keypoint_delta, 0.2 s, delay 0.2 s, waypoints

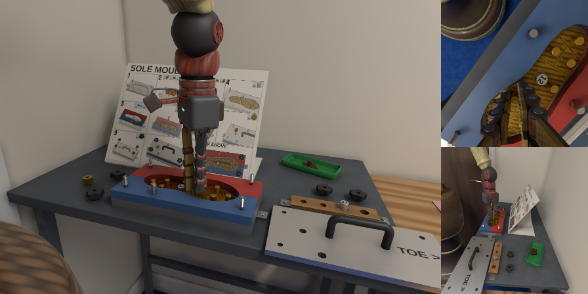R -38 256 480, 0 100 1, -41 0 91, 9. Camera 320, 1 35 94, 100 -3 0

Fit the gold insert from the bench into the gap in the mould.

R500507501496500508504500491
